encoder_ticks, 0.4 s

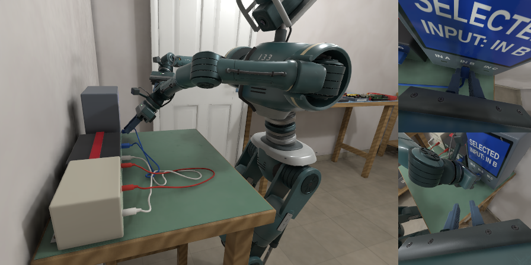R joints 79 90 -77 121 -63 54 -38, 411 -275 1059, 36 61 -70, 87 -50 1, 24. L joints 93 -19 -113 64 -124 69 98, 547 -164 950, 70 1 -72, 1 -100 0, 19. Torso joints 417. Base. Camera 557 692 1238, -32 -89 -33, -95 32 5
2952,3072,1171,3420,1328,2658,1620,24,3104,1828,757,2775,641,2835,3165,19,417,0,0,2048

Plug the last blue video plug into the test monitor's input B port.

2951,3068,1170,3415,1329,2658,1617,24,3097,1822,752,2740,629,2813,3151,0,417,0,0,2048
